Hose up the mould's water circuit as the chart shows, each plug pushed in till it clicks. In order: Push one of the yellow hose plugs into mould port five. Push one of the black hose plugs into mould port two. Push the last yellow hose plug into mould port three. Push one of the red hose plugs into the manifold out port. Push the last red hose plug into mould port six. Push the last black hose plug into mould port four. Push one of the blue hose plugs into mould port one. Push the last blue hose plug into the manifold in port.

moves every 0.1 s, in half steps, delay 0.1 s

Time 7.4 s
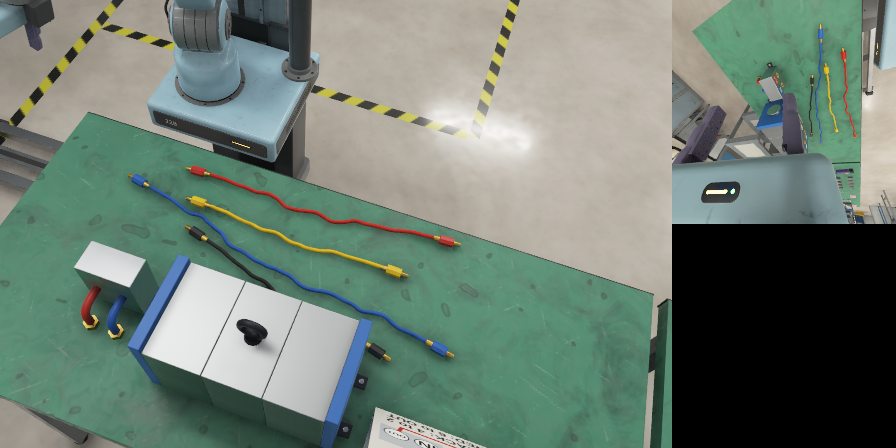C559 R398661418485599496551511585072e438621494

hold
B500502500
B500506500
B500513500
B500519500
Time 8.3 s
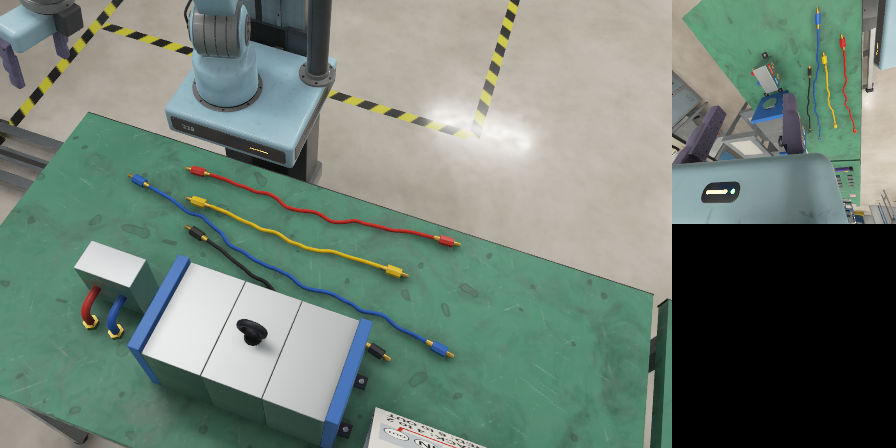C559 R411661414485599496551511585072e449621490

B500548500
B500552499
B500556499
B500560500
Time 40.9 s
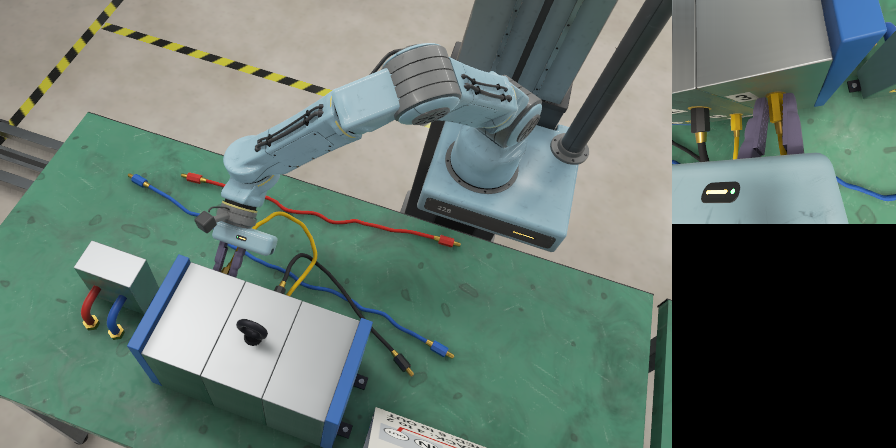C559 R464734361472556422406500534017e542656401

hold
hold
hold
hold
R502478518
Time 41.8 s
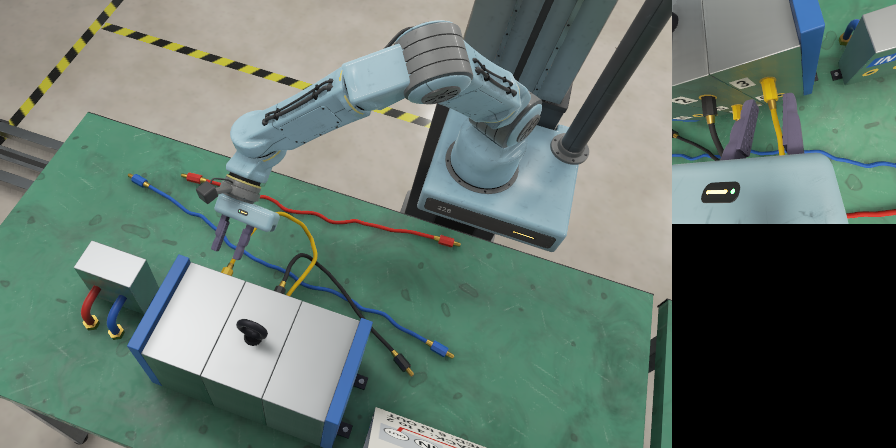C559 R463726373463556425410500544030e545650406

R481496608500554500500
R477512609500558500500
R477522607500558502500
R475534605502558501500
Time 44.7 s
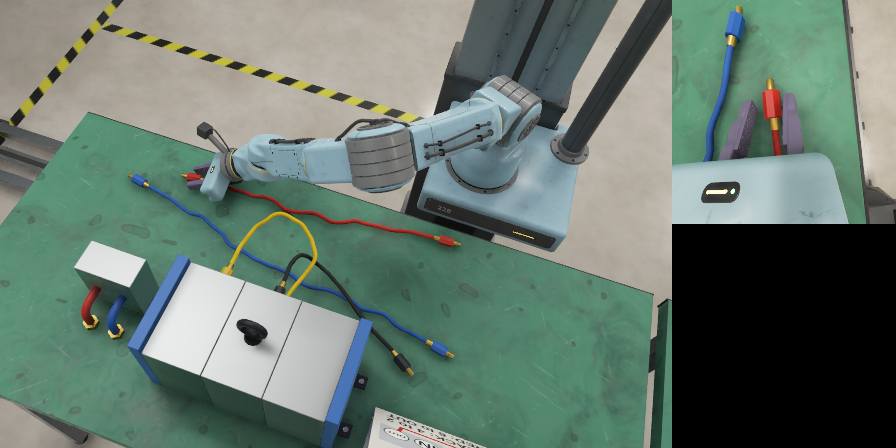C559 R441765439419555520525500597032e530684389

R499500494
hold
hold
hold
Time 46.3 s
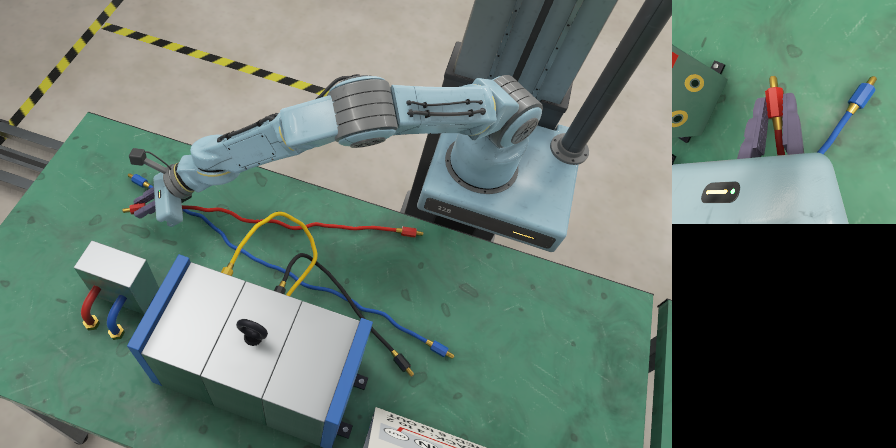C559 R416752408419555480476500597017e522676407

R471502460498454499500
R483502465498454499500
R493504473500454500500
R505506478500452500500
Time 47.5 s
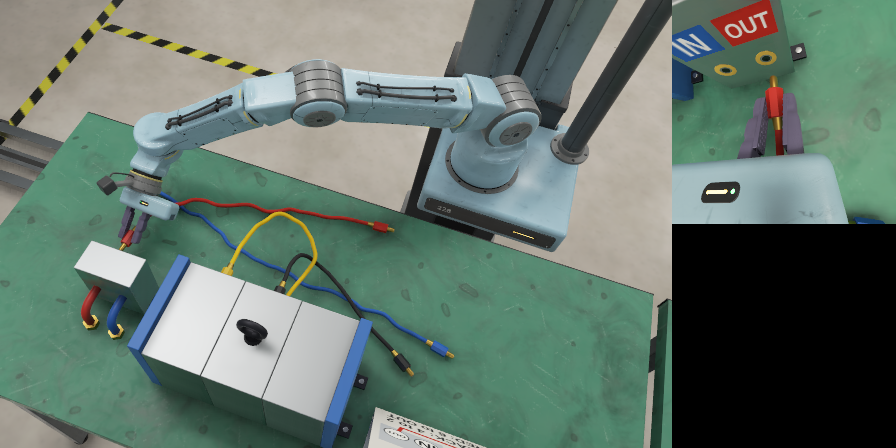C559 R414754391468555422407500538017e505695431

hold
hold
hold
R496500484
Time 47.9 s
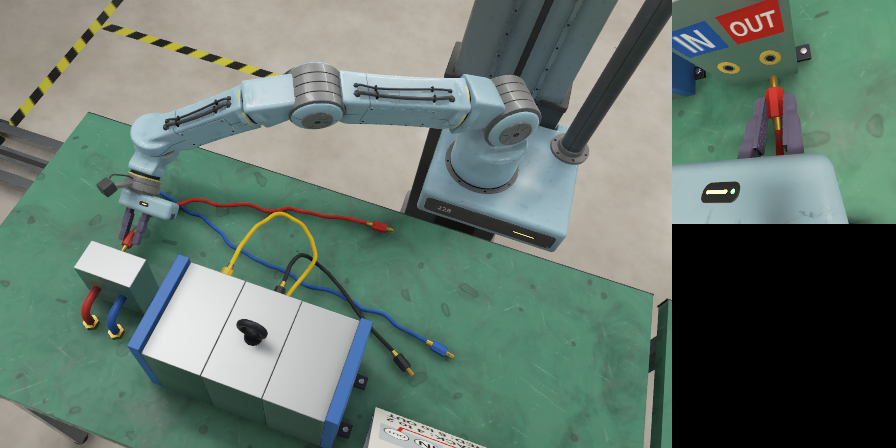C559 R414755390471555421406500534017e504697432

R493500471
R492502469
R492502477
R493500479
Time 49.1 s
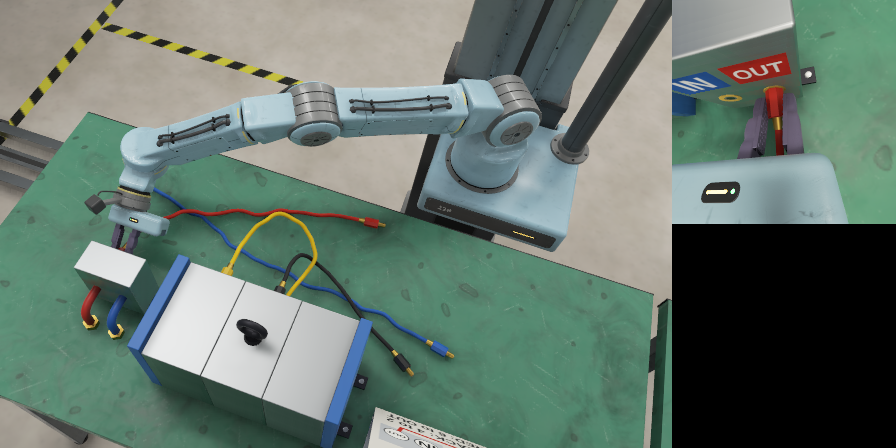C559 R411755381472555421406500534017e503704428

R503500505
hold
hold
R500500500500500500500
hold
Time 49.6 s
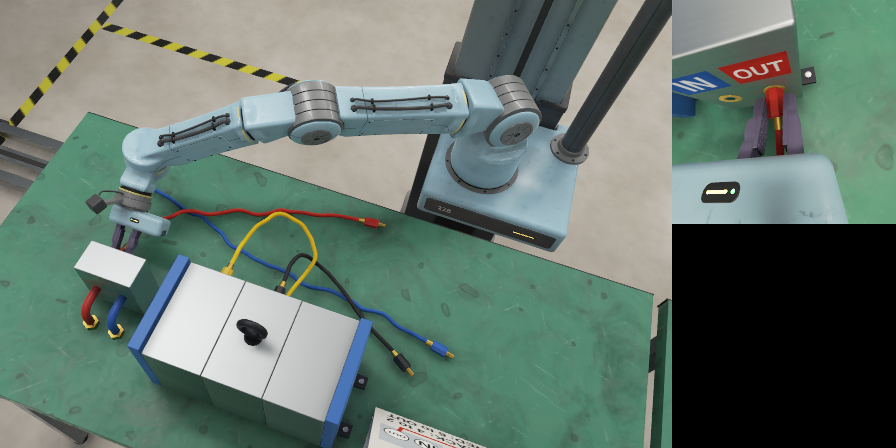C559 R411755381471554421406500535017e504703428

hold
hold
R500500502500500500515
R500500502500500500513
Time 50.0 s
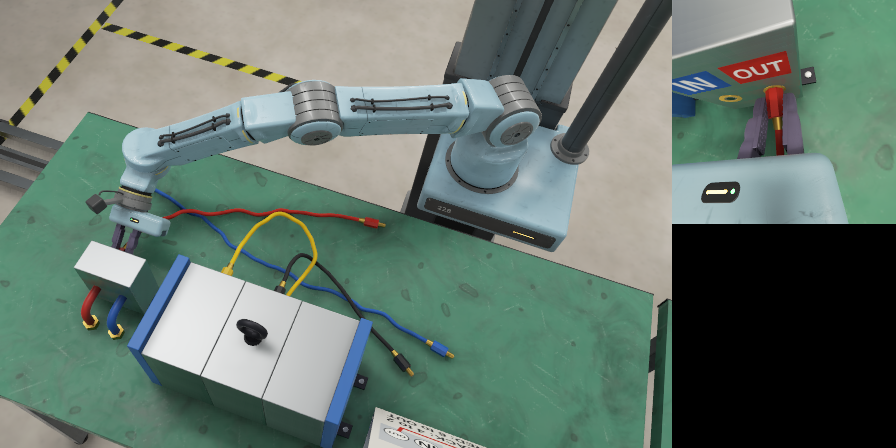C559 R411755381471554421406500535017e504703428

hold
hold
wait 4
R501500498
R501500498501498498500
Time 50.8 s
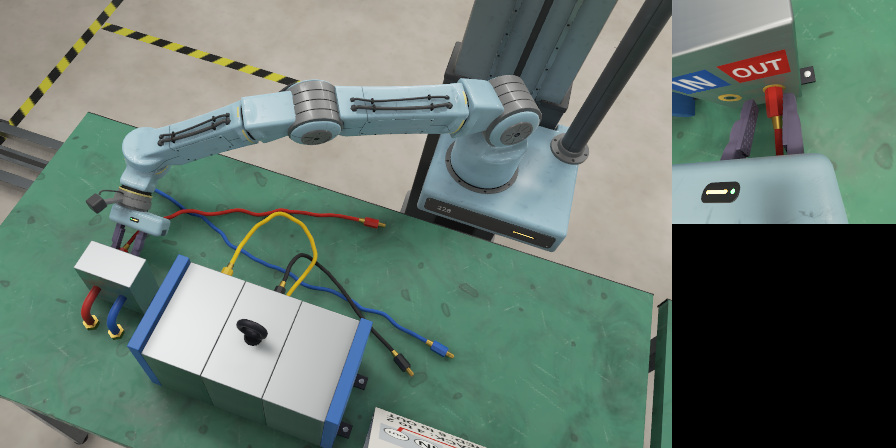C559 R411755381471554421406500535030e504703428

hold
hold
R508478515
R516456533500496500500
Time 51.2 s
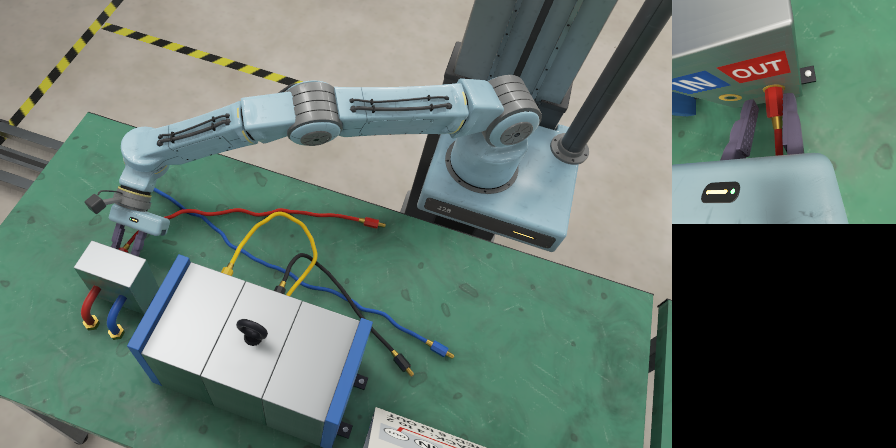C559 R411755381472555422406500534030e503704428

R543436547500486500500
R570434549500474500500
R598442539500462500500
R617456531502454500504
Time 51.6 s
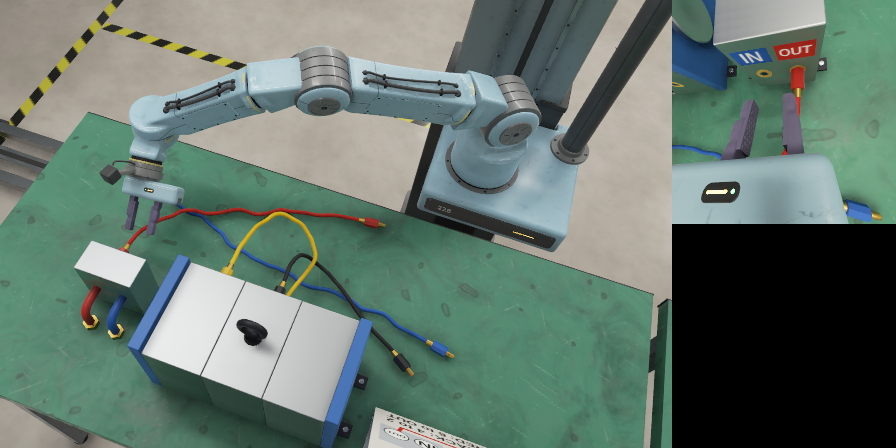C559 R423742391482555419402500521030e507688432

R622468525502450500500
R625472531502448500500
R622474536502448500500
R623476538504448499500
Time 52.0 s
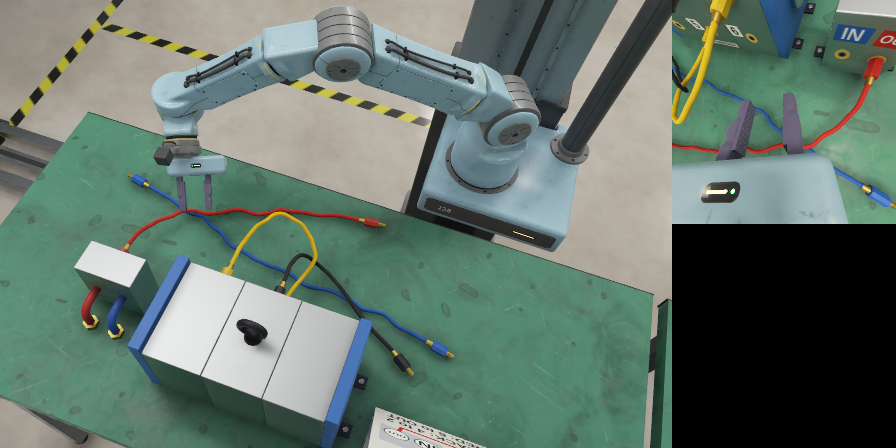C559 R446736396508556418401499490034e514671436

R624484535504446499500
R626492533502446500500
R628500526502446500503
R627508520502444500500
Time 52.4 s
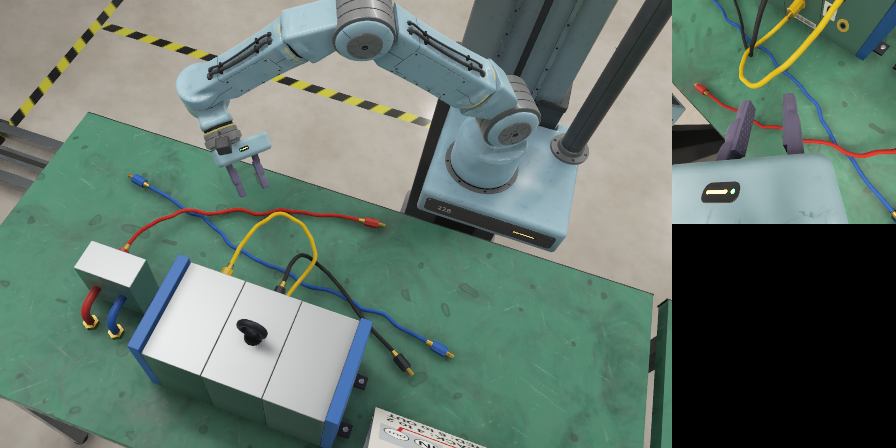C559 R477732404542558430414499449034e522659437

R624520510502444500497
R624530502502446500500
R623540496502446501500
R613546497502446501500
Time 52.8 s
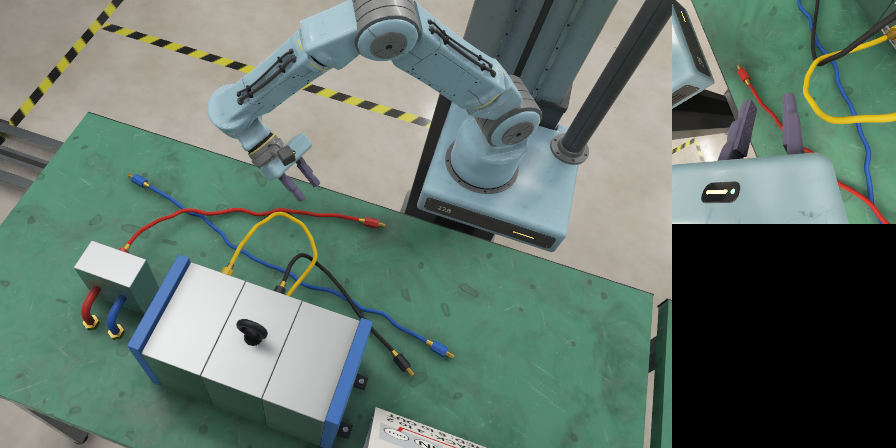C559 R504737405565559452441500419032e529653431

R593544500502452501500
R569538504500462502500
R549532506500472502500
R532524504502482500500
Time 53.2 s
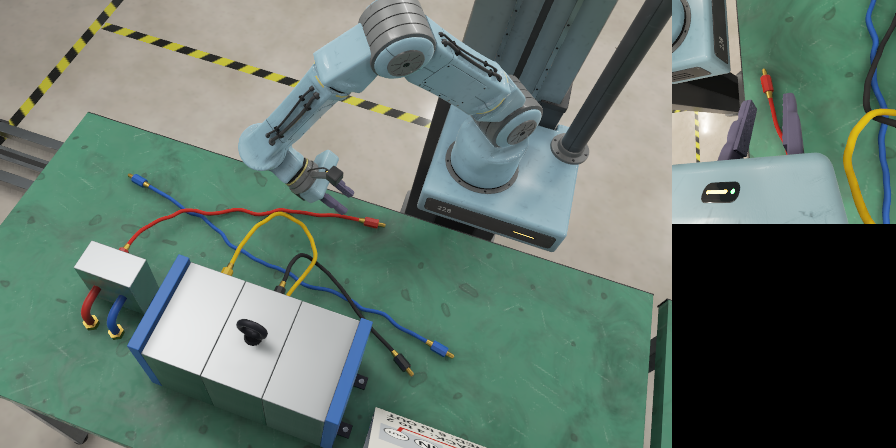C559 R523746405576560476470499405032e534652421

R517514502502490500500
hold
hold
hold
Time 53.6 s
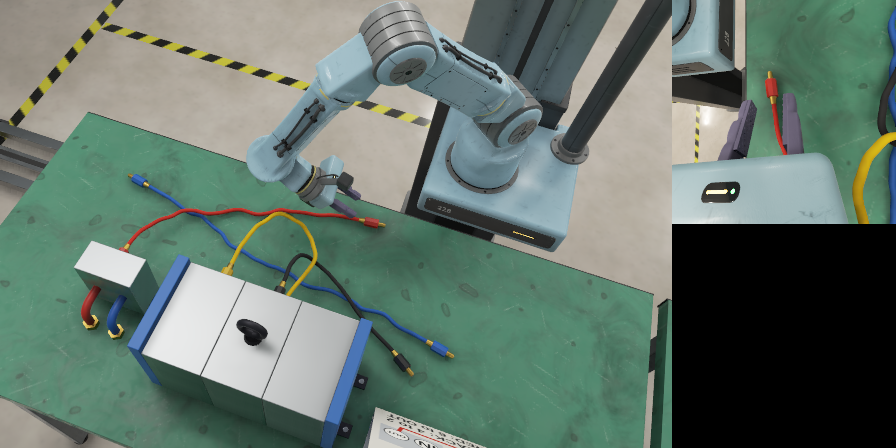C559 R526749405577561481476500403032e534653418

hold
R515512502
R532524504
R540540504
R540552504500498500500
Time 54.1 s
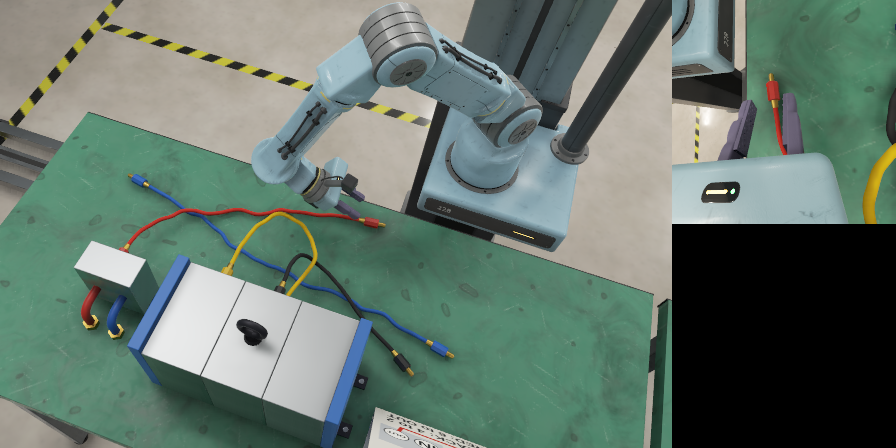C559 R529752405577561481476500403032e534653417

R532552502
R519544501
R508534500
R502522500500500500467
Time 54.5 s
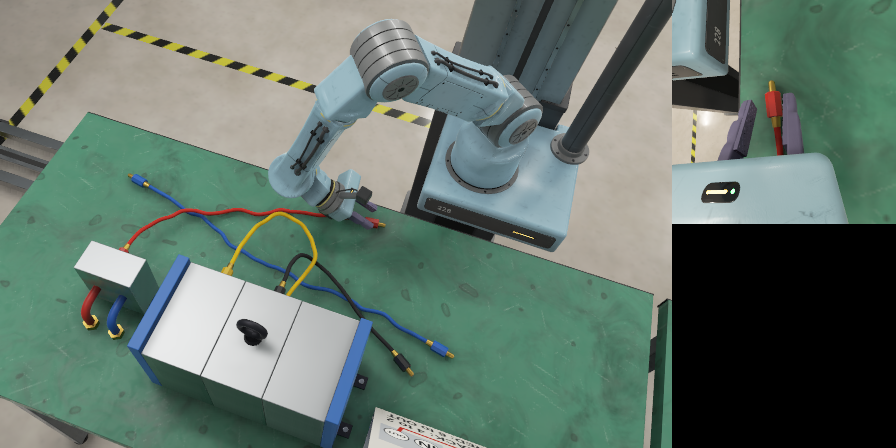C559 R536762406578560482477500403032e531658414

R501510504
R500504508
hold
hold
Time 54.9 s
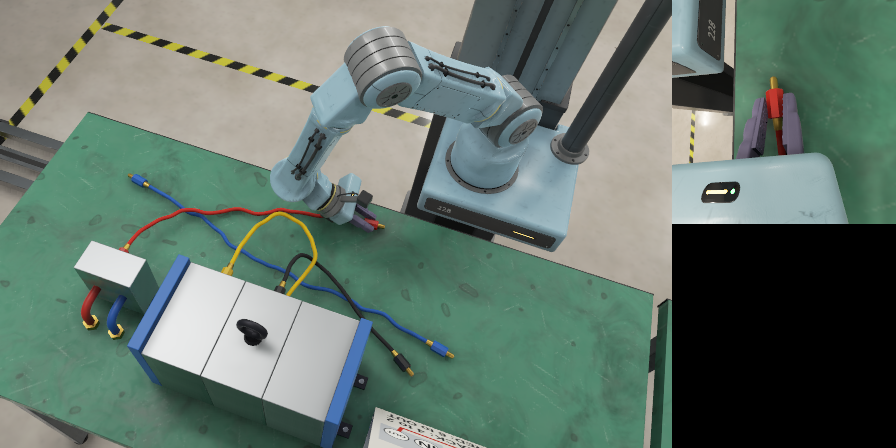C559 R536765406578560482477500403018e529660413

hold
R491478506500506502500
R479456514500516502500
R455446528500526500500
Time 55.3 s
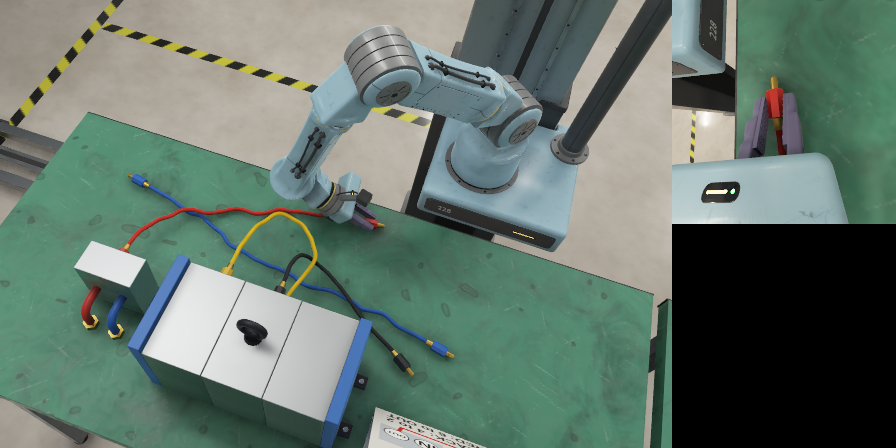C559 R535764407577561481475500403017e530659414

R429452538500534498500
R406470546500532498500
R398488544500524500500
R392500537500516500500
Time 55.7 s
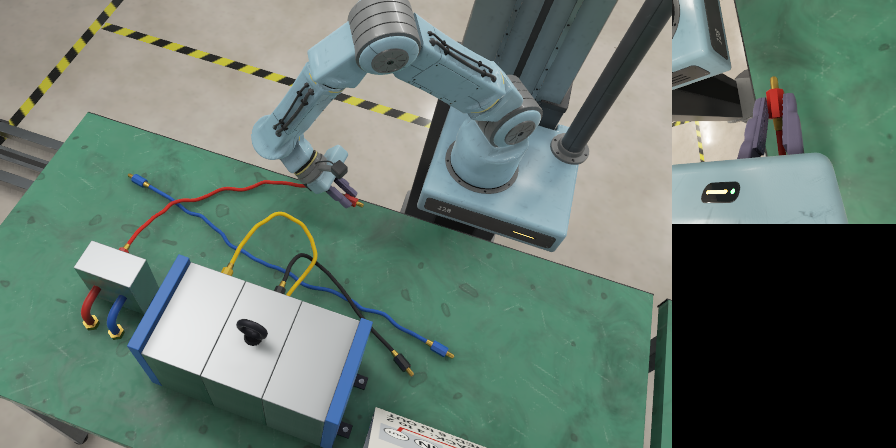C559 R521754415571561464455501411017e528655426

R391502535500512500500
R390502531502510500500
R389502526505512497500
R386504516511518493500
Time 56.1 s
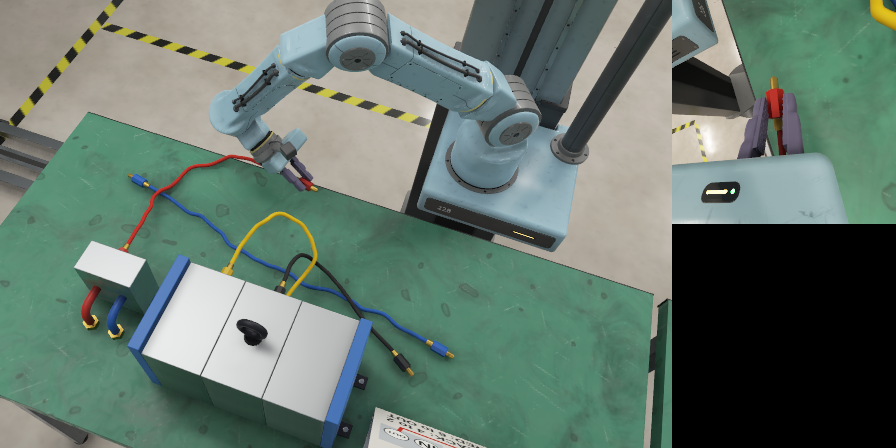C559 R498753423567561458446502416017e518664436

R388506507516522488500
R405506493520526483500
R424506478524532480500
R444506466525534477500
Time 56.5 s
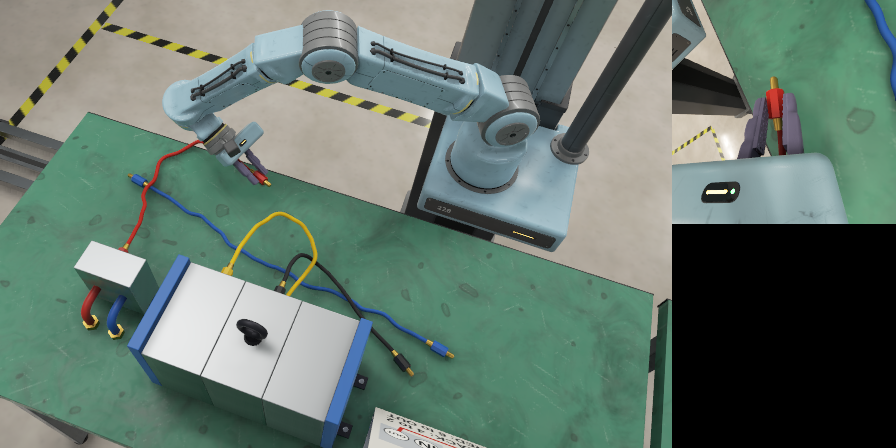C559 R474754426566559454434516426017e508680443

R459506459522534474500
R470504454520536472500
R477502450518536473500
R485500446516534473500
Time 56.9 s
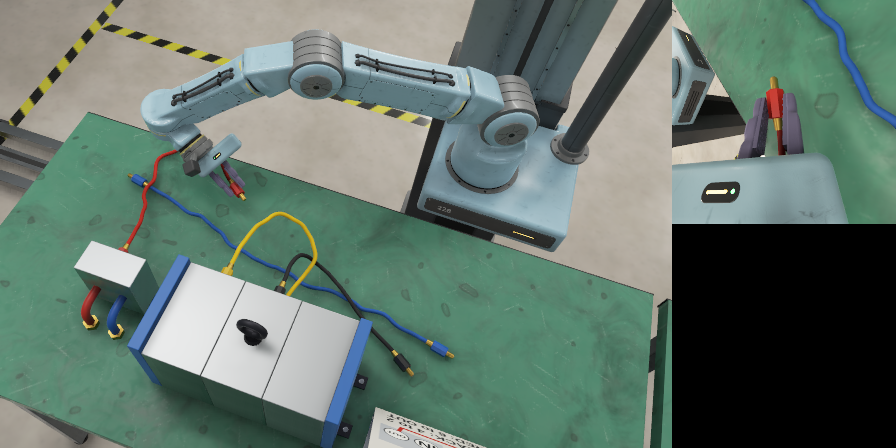C559 R465755419565556448424538447017e504691445

R490500443513536470500
R494500444511536470500
R499500445509534471500
R503500444507536469500
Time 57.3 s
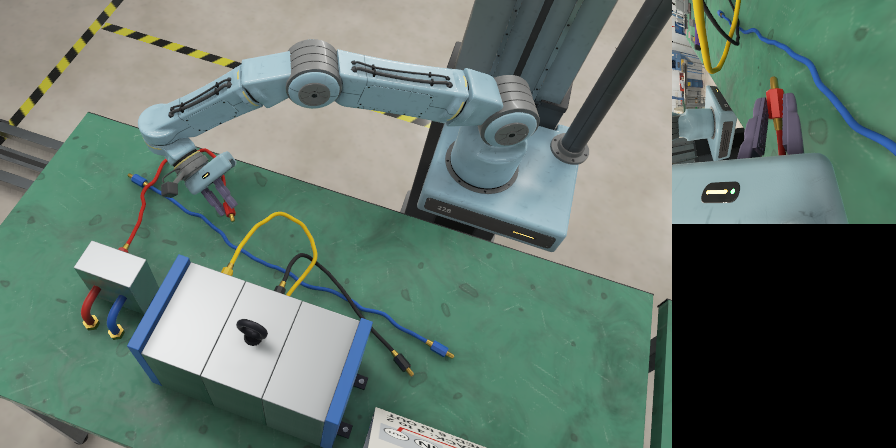C559 R461755406560547435425562476017e503695443

R507500445504536468500
R511500444502536468500
R514500441502536468500
R519502434499538471500
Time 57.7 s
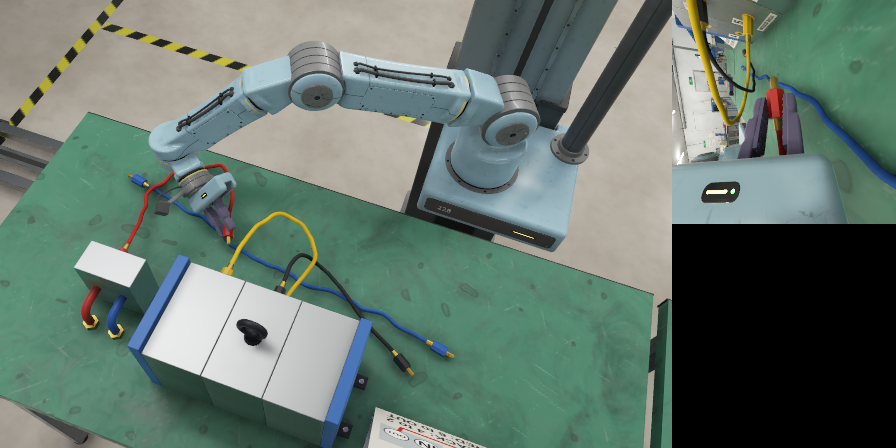C559 R462755395552538423437578495017e504692440

R521504427497538472500
R518504432497532478500
R518504438496526484500
R515504451497518488500
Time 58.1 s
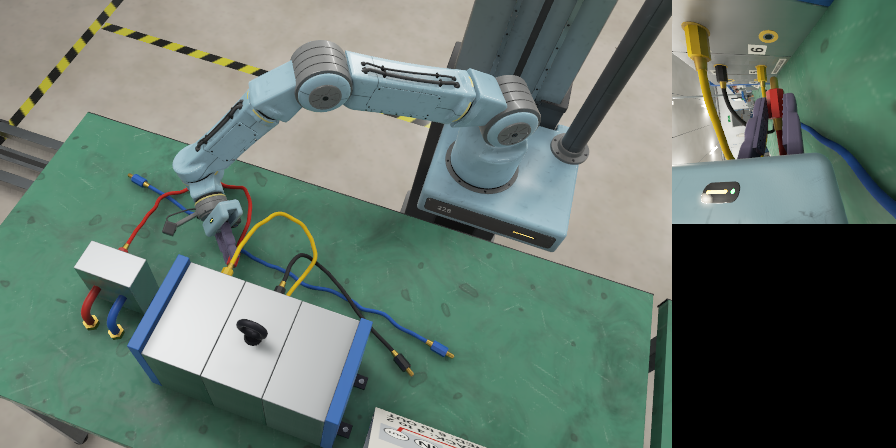C559 R466756378534526410458590510017e507687434

R512504464498512492500
R506504482
R501500496500502500500
hold
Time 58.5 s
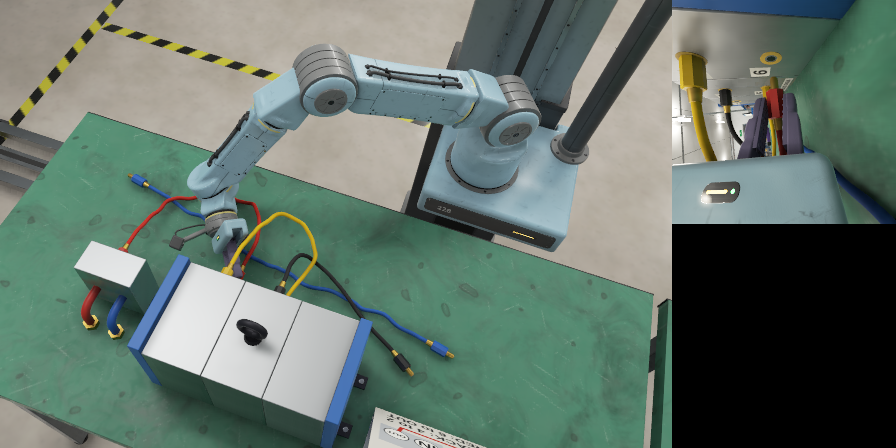C559 R469757370526523406465593513017e508685430

hold
R495500487
R489500474
R491500471
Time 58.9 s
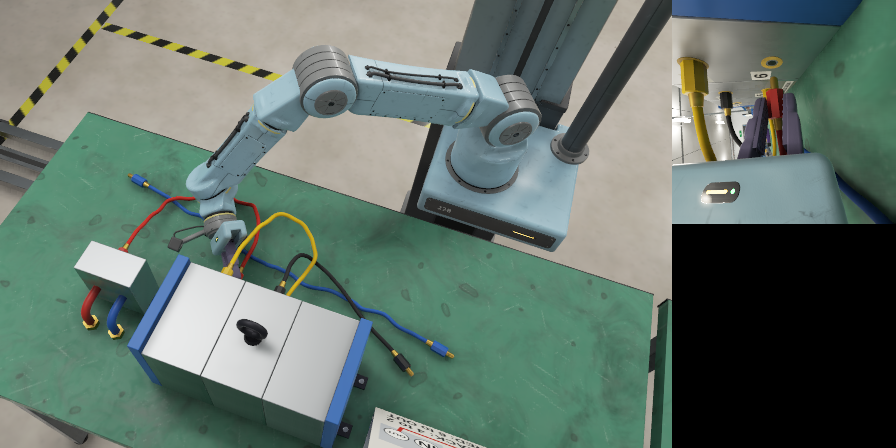C559 R468757368526523406465593513017e508686430

R492500477500502500500
R491500480
R492500477
R492500475
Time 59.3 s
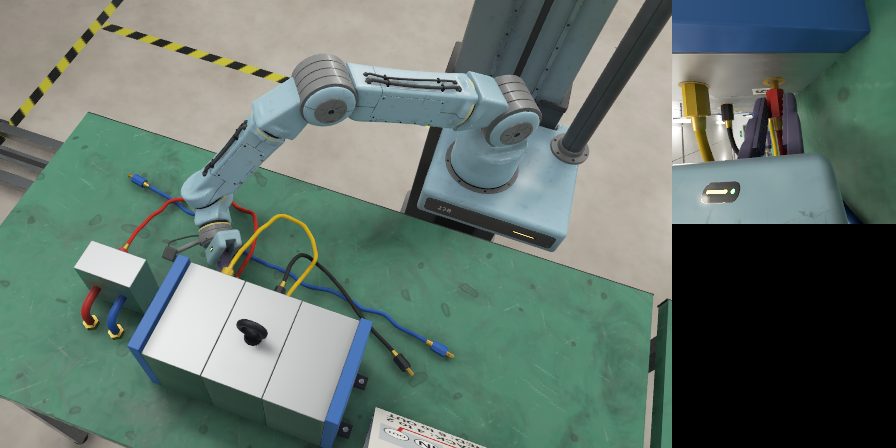C559 R466757364526522406465593512017e508688427

R491500473
R492500475
R493500481
R499500496
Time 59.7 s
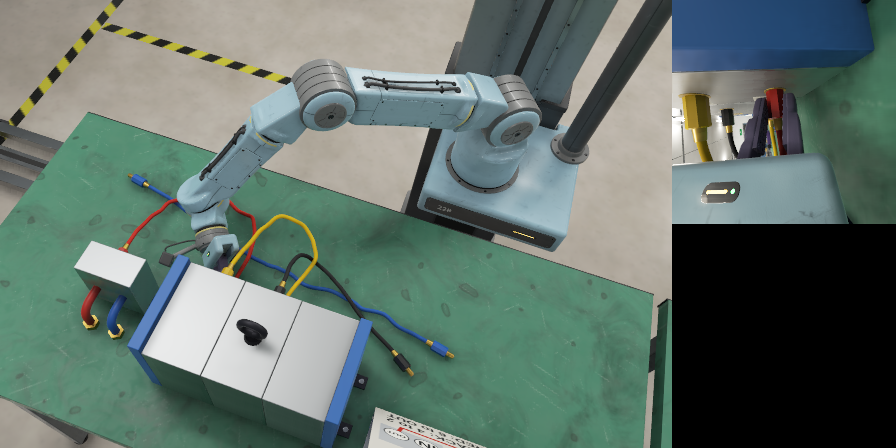C559 R465757362527522406465593512017e508690426

R501500504
R501500506
hold
hold
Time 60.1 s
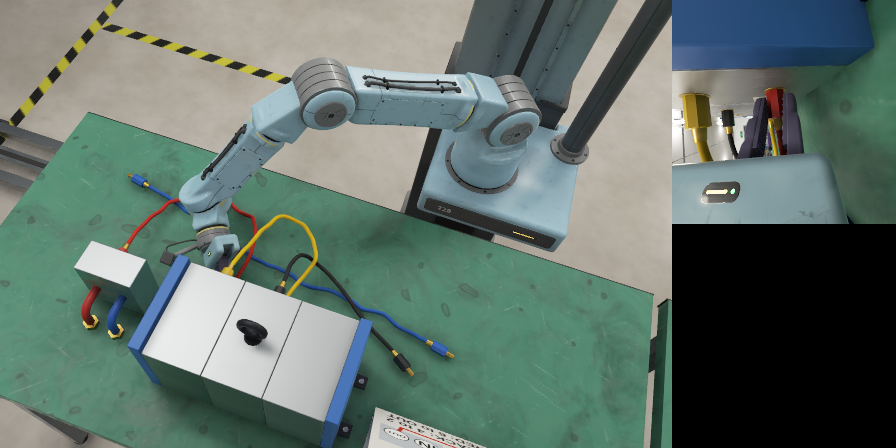C559 R465757362526522406465593512017e508689426

R500500500500500500500
hold
hold
hold
R500500502500500500514
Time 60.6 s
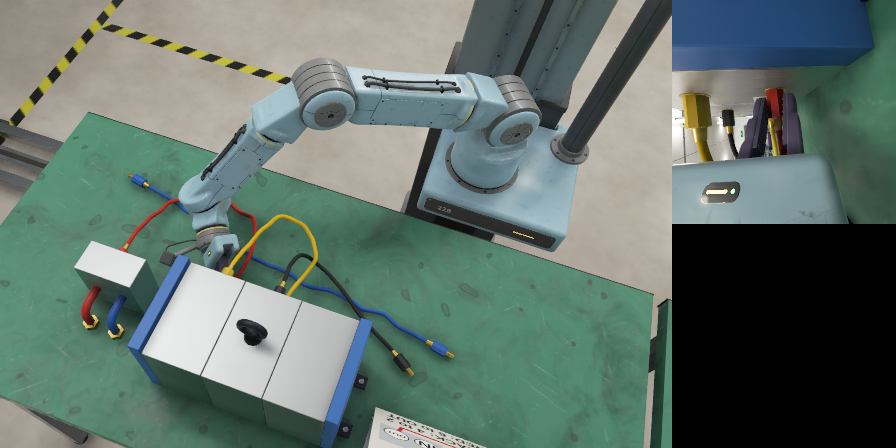C559 R465757362526522406465593512017e508689426

R500500502500500500513
hold
R502500500500502502500
hold
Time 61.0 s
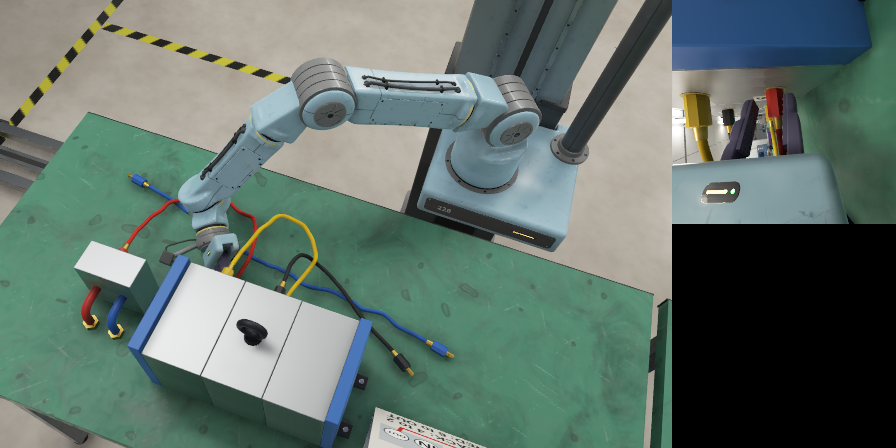C559 R465757362526522406466593512030e508690426

hold
R486488520500498502500
R471472540501498504500
R455440552501498506500
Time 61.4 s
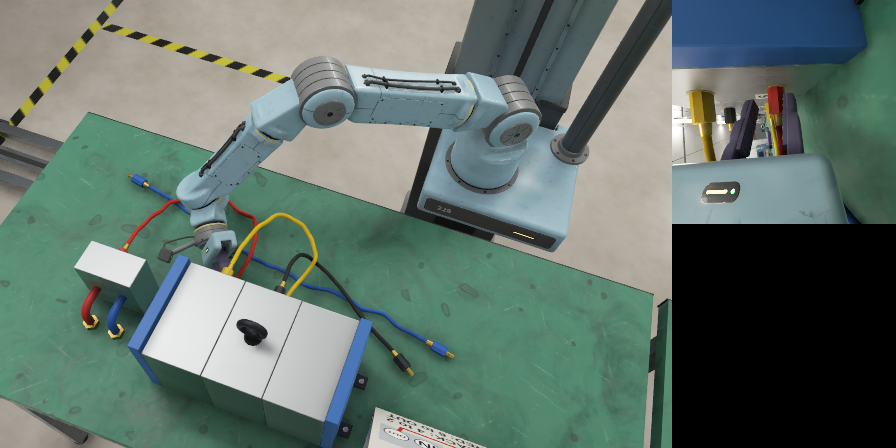C559 R464756363527522406465593513030e508689427

R457414550502494508500
R487398538504488516500
R523394527506482523504
R567408514505476530500
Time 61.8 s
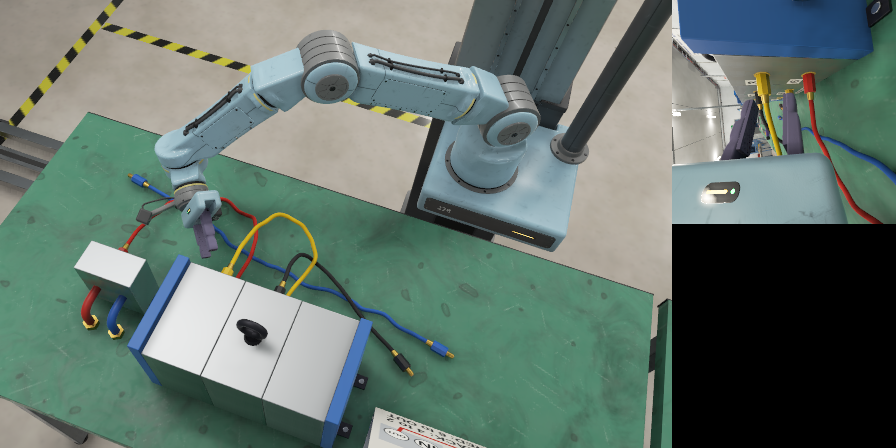C559 R458736374530528409456589512030e509681434

R596436505506472533500
R616460494503470536500
R622482484501468539500
R621502472500468541500
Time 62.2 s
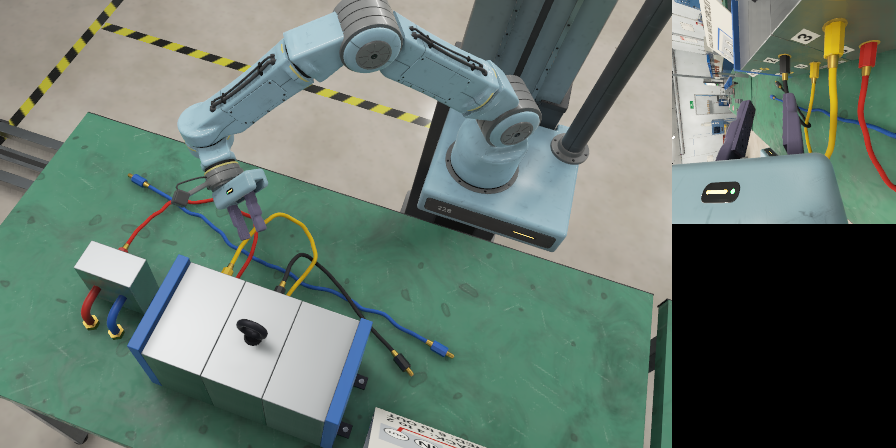C559 R480723374539540417432574504034e523659431

R622518461496466542500
R618532452494466541503
R607540449491468539500
R605546441489468538496
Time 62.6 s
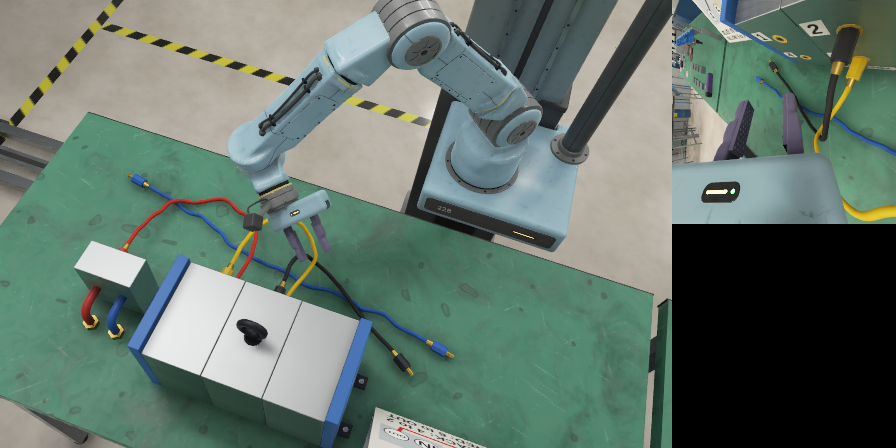C559 R502727367543550425416552486036e538648421

R598546437488468536500
R593544427484466537500
R584540424482468535500
R564534426483472531500
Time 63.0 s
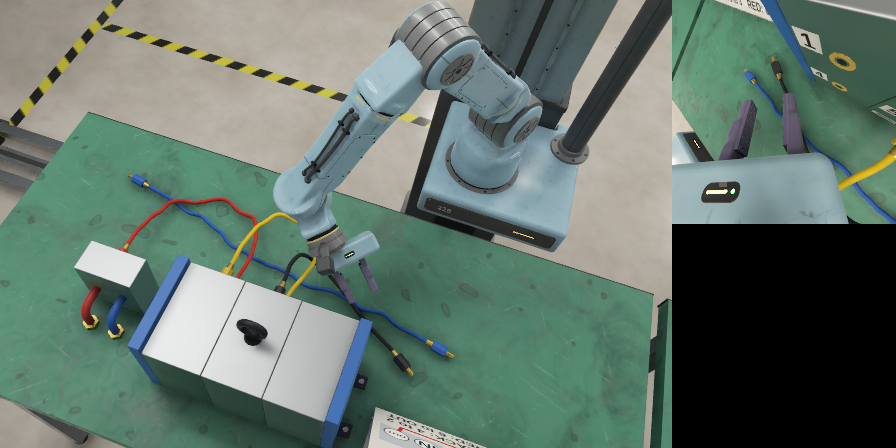C559 R526738350546556431412520457032e547646410

R543524434485478524500
R516512449489486515500
R503508462494490508500
R499504480497496505500
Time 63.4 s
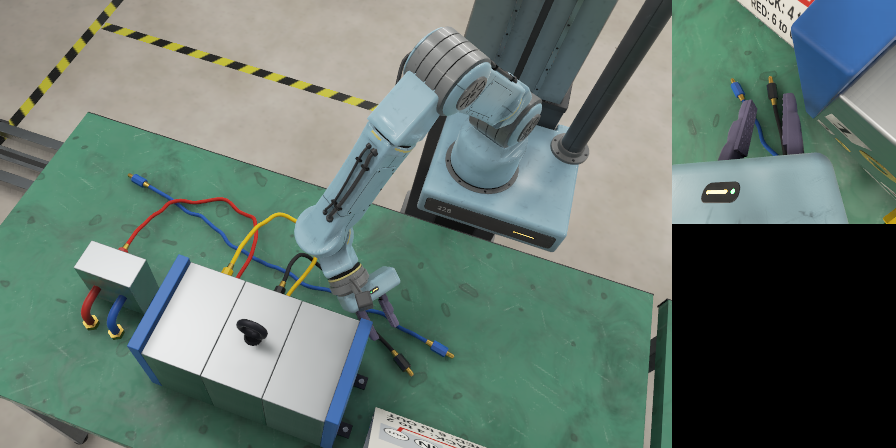C559 R534742338547557433417503444032e550649401

R500500492
hold
R498500500
hold
hold
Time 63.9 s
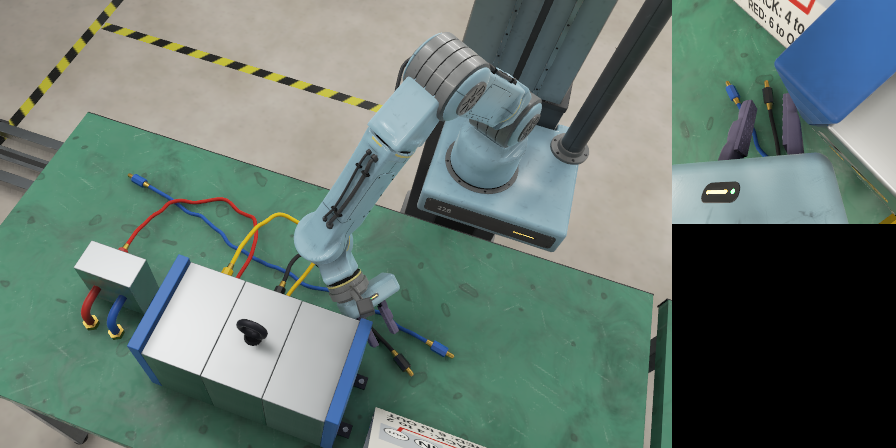C559 R533743335547557433418500443032e550650400

hold
R499500502
hold
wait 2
R515518494503504503505
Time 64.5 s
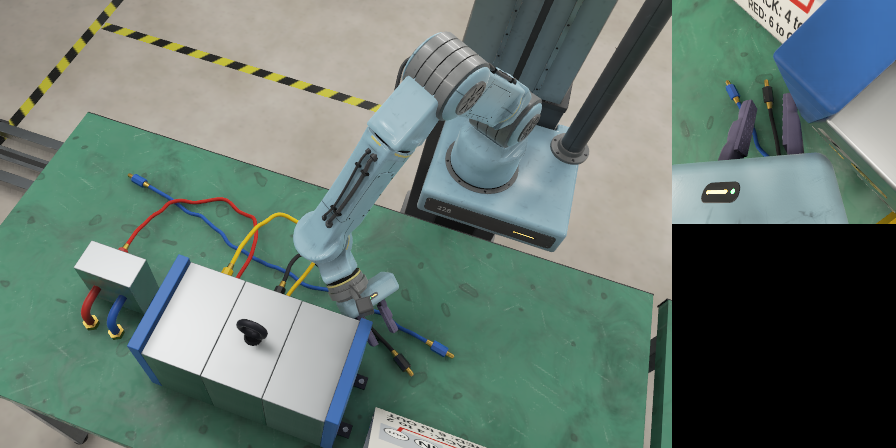C559 R533743335547557433418500443032e550650400

R530540488507508504504
R544562485512512507500
R544574487512514507500
R543588491514510505500
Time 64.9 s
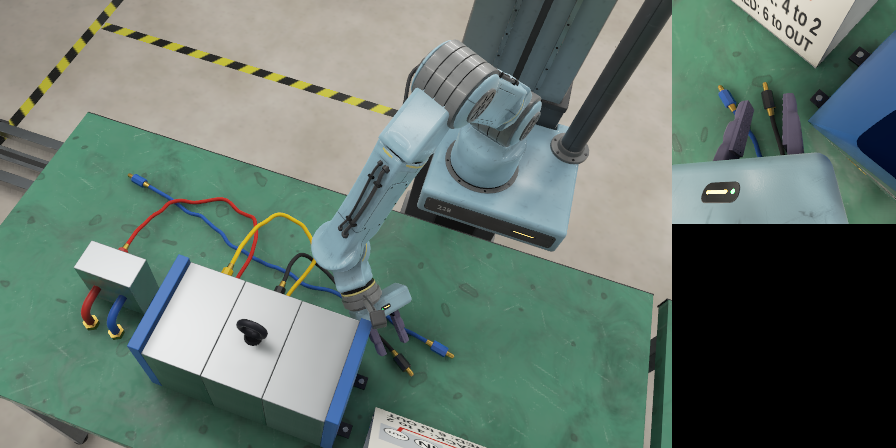C559 R538749333539562432414498449036e553651396

R499504494500500500500 B500500500
hold
hold
hold
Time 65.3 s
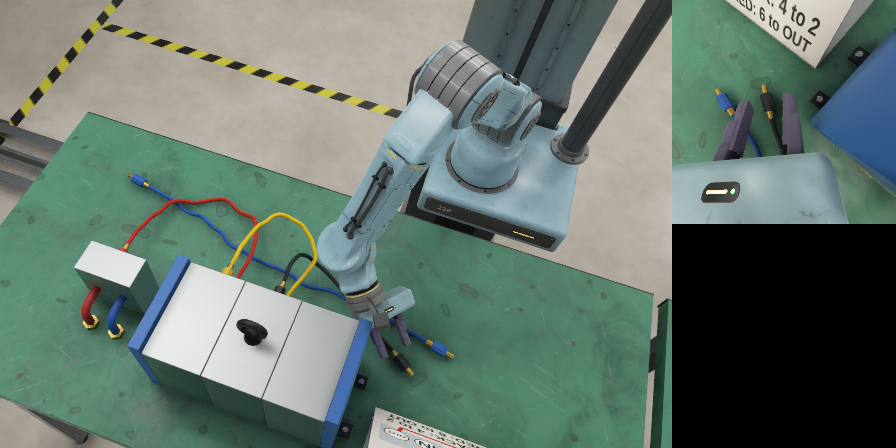C559 R538749332537562431413497451036e554651396

hold
R510498498504500499500
R522500497506500499500
R530508497506500499500
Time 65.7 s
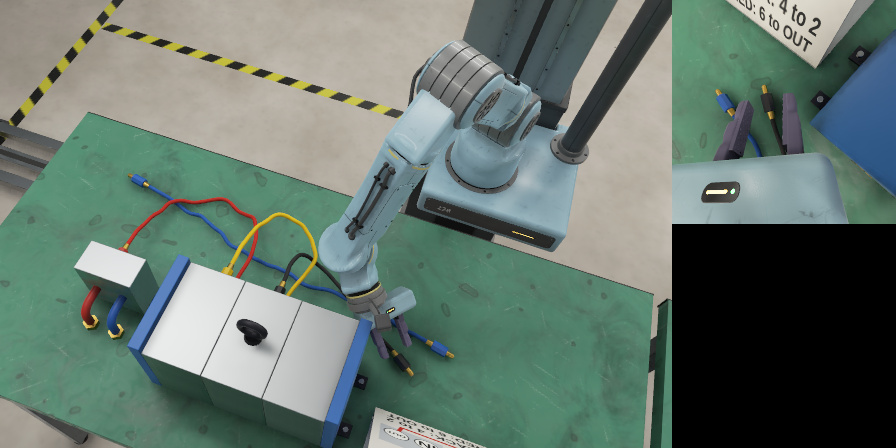C559 R539749332537563432413498451036e555650396

R526518498506500499500
R516534498506500499500
R506546500
R500552502
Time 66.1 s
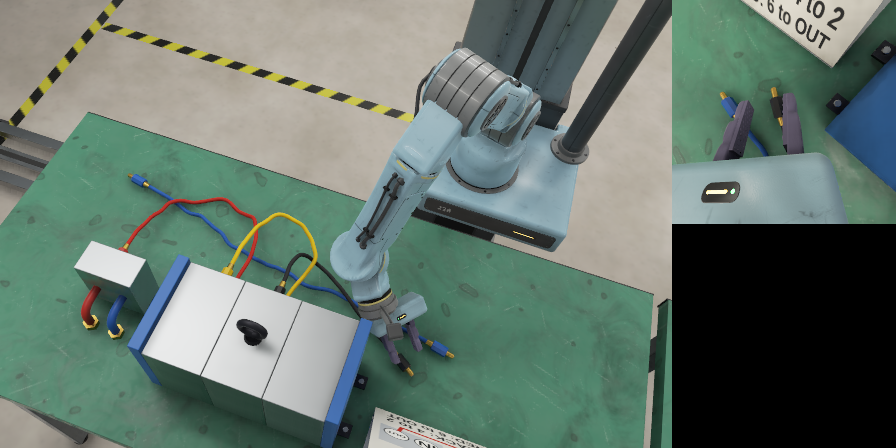C559 R544755331537565434413501451036e556651393

R500550502
R500540500
R500526500500502500464
R503512503
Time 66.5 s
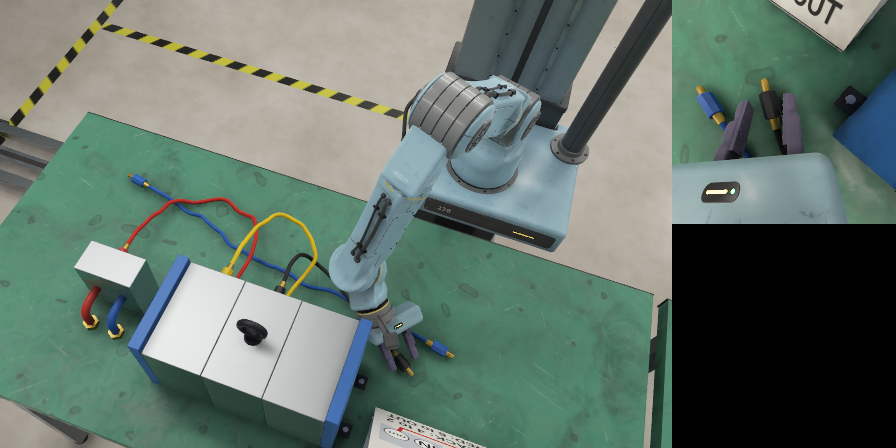C559 R544764331537565434413501451036e552658388

R508504506
hold
hold
hold
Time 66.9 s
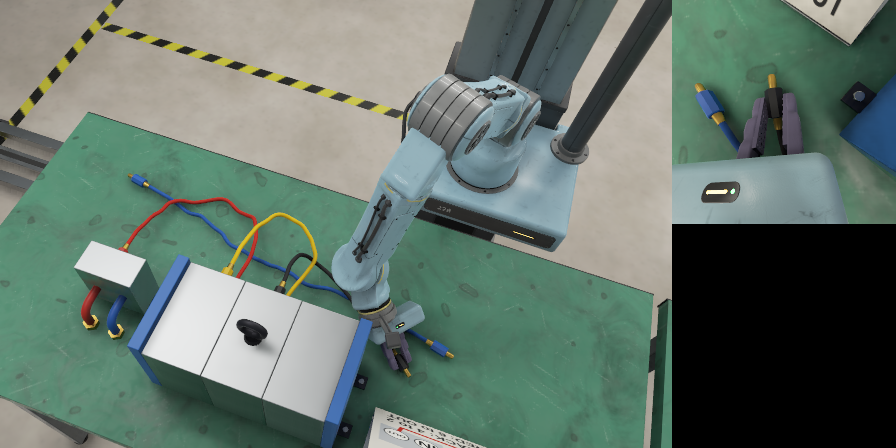C559 R545765332537566434412501452018e552659388

hold
hold
R504482516500504500500
R503464536500510500500
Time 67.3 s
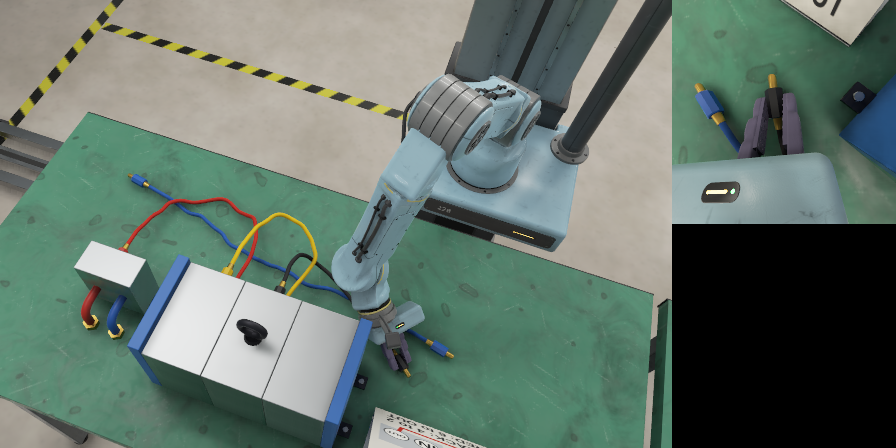C559 R545765332537566434413501452017e552659388

R494456565500522500500
R480460587500534500500
R467472599500542500500
R456486595502544500500
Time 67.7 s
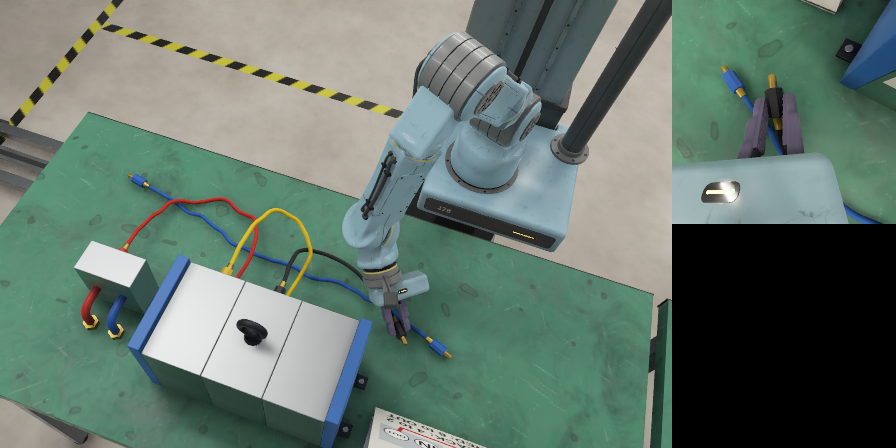C559 R544757345526565429406501467017e555648398

R443494576502546500500
R433496554500548500500
R423498521500548500500
R418496494500546502500
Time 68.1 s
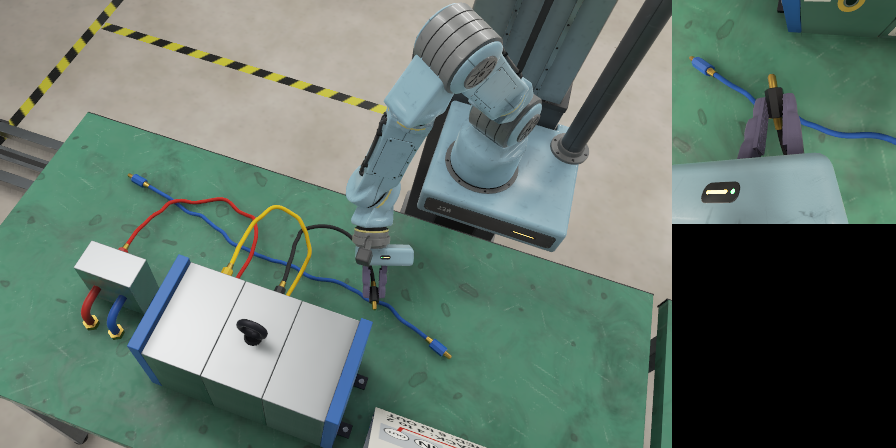C559 R530755363497565424400501506017e553644407

R431498472502538501500
R446502458502528500500
R463504458500518500500
R479502466500510502500
